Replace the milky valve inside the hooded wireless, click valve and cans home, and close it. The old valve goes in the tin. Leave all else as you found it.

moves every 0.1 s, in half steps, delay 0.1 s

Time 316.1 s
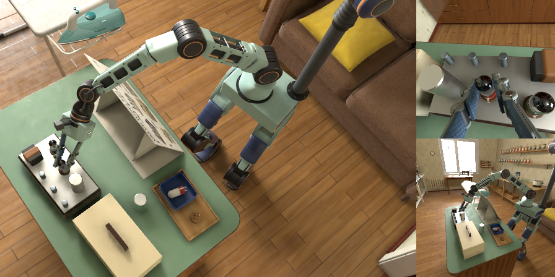C562 R434845391468575442412500548026e529753461

hold
hold
hold
hold
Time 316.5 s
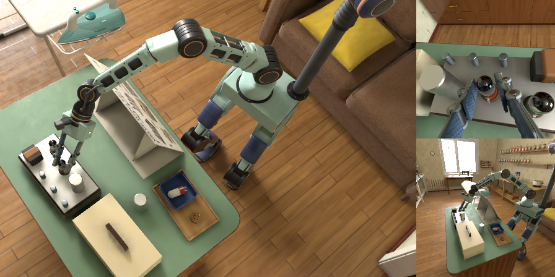C562 R434844392468575441412500548040e529752462

hold
hold
R501490503
R504474510
R508456516
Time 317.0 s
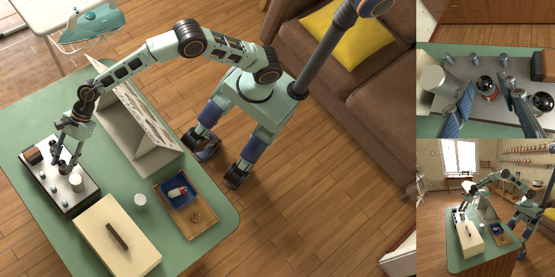C562 R434843392468575441412500548044e530752462

R509444519
R518444510500502500500
R531456493500504500500
R546462473500508500500e542454492
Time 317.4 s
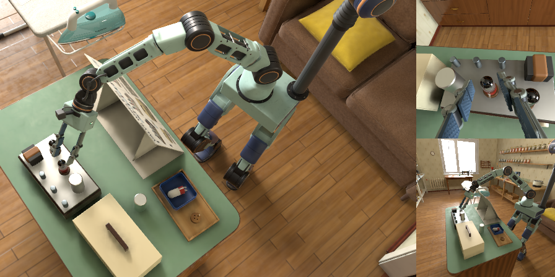C562 R436833395468574442412500548044e535744463

R563462457501512498500e557448483
R577462450501514498500e569446475
R582466448502514501500e573448470
R582470448502514501513
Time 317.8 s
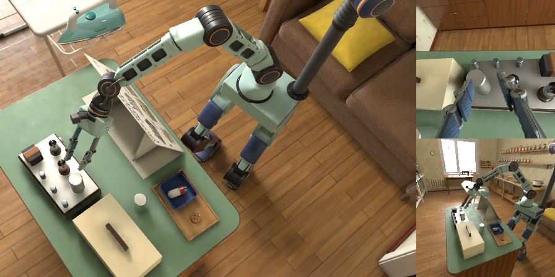C562 R450824387463574444417501556044e547733460

R587474447501514498500
R588480450501514498500
R589484453500514500500
R592492456500512500500e586478460
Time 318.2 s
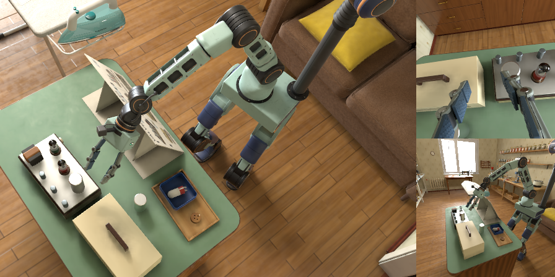C562 R469818375457575449424500564057e564724453

R590500461501512498500
R593510465501510498500
R595524475502510501500e579494466
R592542488502512501500e575500466
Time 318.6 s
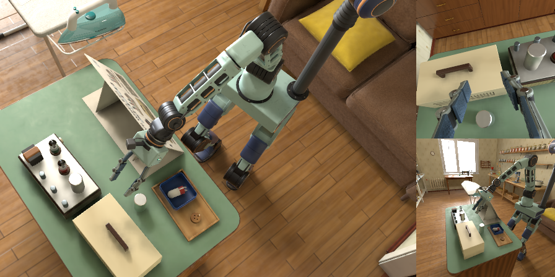C562 R489817366453574453430501571057e582720446

R582560501501510498500e553504472
R559574520501510498500e520506482
R539580531502510501500
R523572533502506501500
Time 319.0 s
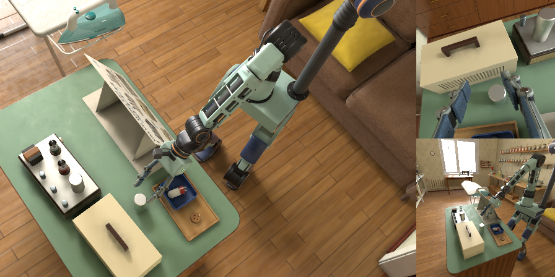C562 R506829367449575457436501577057e593720441

R507552525501504498500
R500530515
R502514505
hold
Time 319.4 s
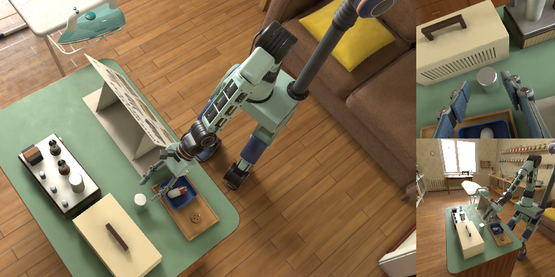C562 R509841372447575459439500579057e586721441

R500500500500500500500
hold
hold
R493512495
R487528490
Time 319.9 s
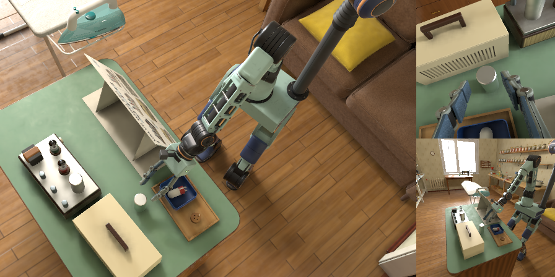C562 R509842372447575459439500579057e586722441

R479544483
R476550479e445532477
R477550482e445532477
R480546485e455530479
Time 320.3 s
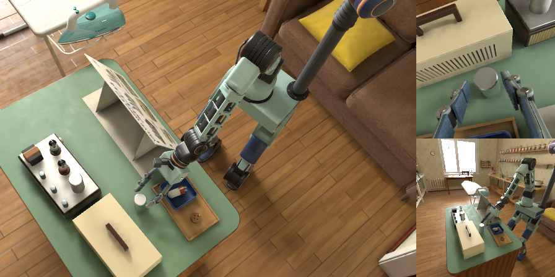C562 R504852369447575460439500579057e577727436

R486534486
R490524492
R494510498
hold
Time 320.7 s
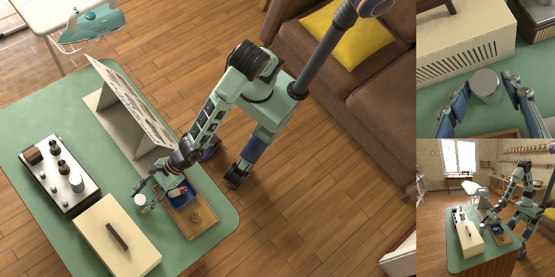C562 R501859366447575459439500579057e570732432

R500500500
R500500500500500500474
hold
hold
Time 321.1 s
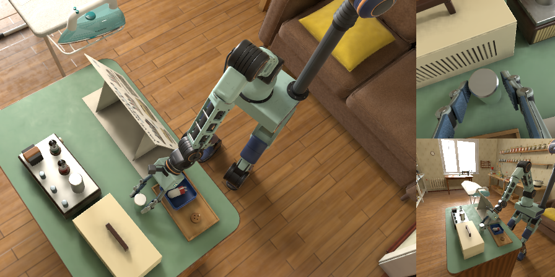C562 R501859366447575459439500579054e569733432

hold
hold
hold
hold
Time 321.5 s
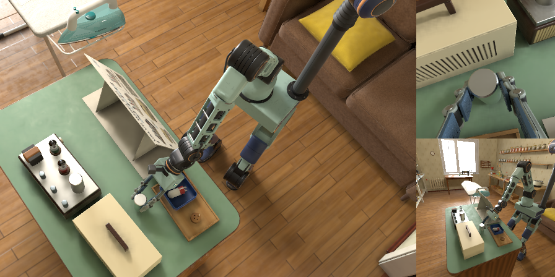C562 R501859366447575459439500579042e569733432

hold
R501486498
R501472498e512484514
R498452495
R494436489500502500500
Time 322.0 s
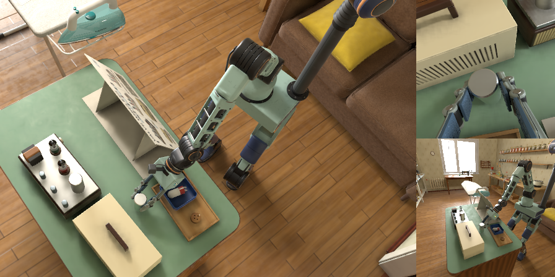C562 R501856366447575459439500579042e571731433

R489422485
R481408483500504500500
R468404489
R455406494499504502500
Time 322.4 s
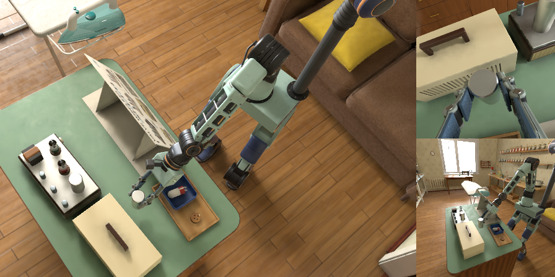C562 R498839363447575460440501580042e585726432

R439416507
R426428517
R416442526500502500500
R408454533500504500500
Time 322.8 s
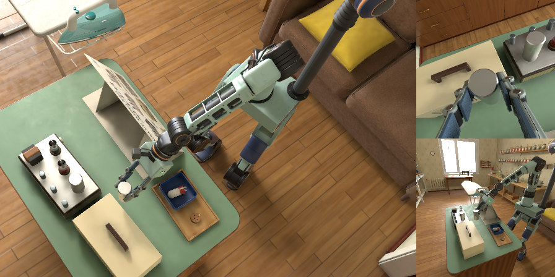C562 R487820364447575461441500581042e592726430

R406468539e442508510
R407482541499502502500
R407492548
R408502549499502502500
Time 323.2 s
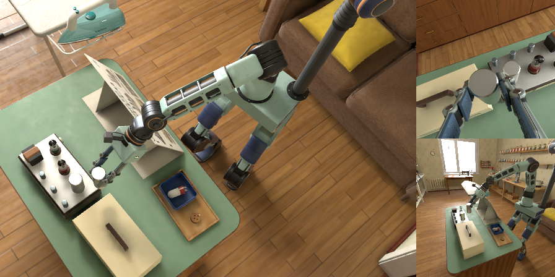C562 R466813372446575462443500582042e580729431

R408510550
R412518550
R419524549
R427528545497502501500
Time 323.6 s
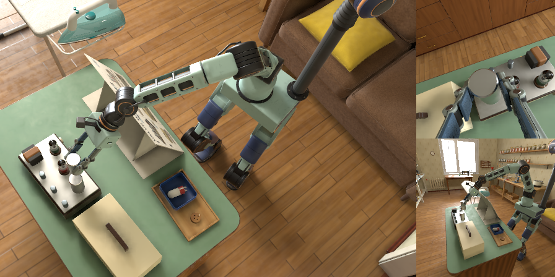C562 R446815383446575463444500583042e565734432

R448526532
R467520521
R488510508
R497502501
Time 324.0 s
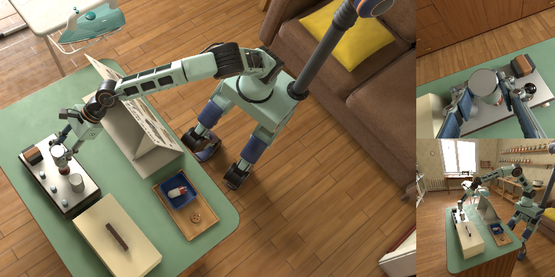C562 R434821391445575462444501583042e555740435

hold
R500500500
R500504500
R502518501
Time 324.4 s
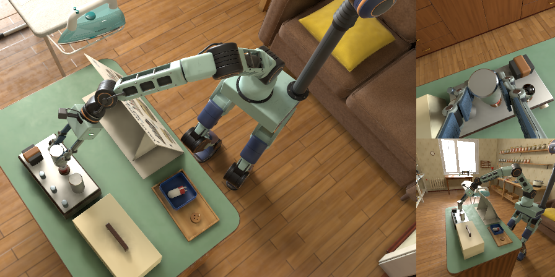C562 R434821391445575462444501583042e554740435

R503536499
R503552499
R502560501
R502558501
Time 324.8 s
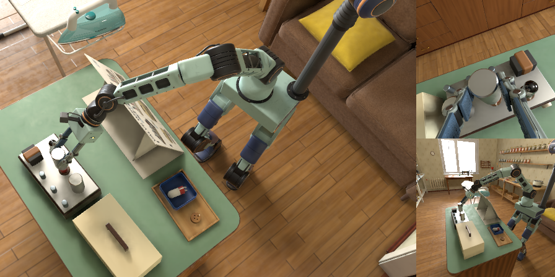C562 R434828391445575462444501583042e552742434

R500548500
R500536500
R500526500
R502520501
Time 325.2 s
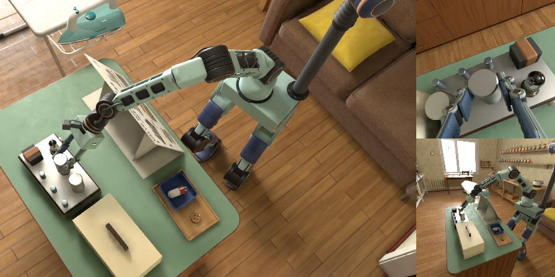C562 R434839391445574462444501583042e549745435

R500520500
R500516500
R503516499
R501522498
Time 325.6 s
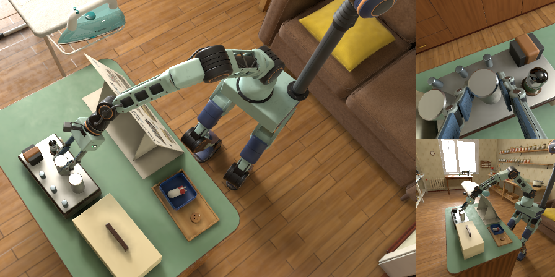C562 R434842391444574462444501583042e547746435

R501526498
R501530498
R503532499
hold
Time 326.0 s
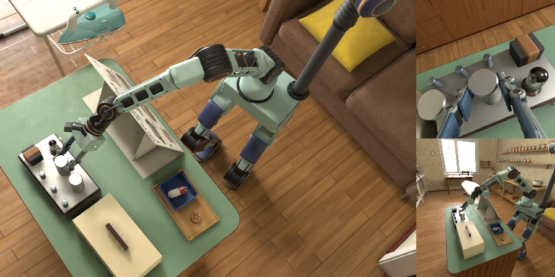C562 R434842391443573462445500583042e547746436

hold
R501522498
R501514498
R502506501
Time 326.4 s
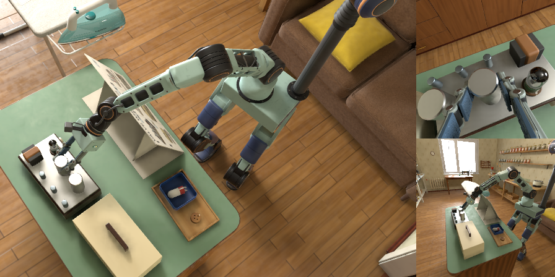C562 R434842391444573462445500583042e547746436

R502500501502500496500
R502498501
hold
hold
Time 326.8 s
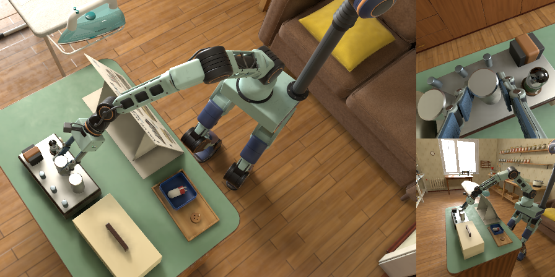C562 R434842391444574463445500583042e548746435

R502498501501500498514
hold
hold
hold
